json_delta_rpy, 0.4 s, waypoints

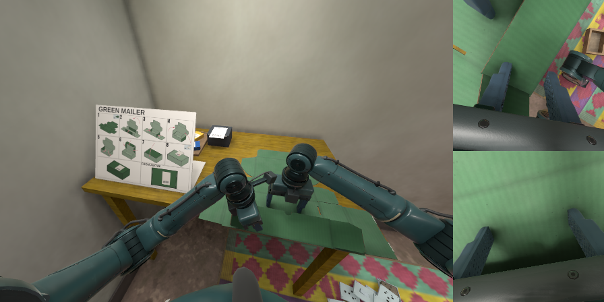R 443 -154 795, 2 0 -100, -12 -99 0, 90. L 370 -53 819, 10 -37 -92, -97 -23 -2, 40. Base. Camera 114 9 1243, 81 8 -58, 10 -100 0

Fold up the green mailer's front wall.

{"right": {"position": {"x": -1.3, "y": -0.9, "z": -10.8}, "rotation": {"roll": 0.0, "pitch": 0.4, "yaw": 0.2}, "grip": 0.82}, "left": {"position": {"x": -1.2, "y": 4.4, "z": 2.1}, "rotation": {"roll": 2.4, "pitch": 1.2, "yaw": 0.0}, "grip": 0.38}}
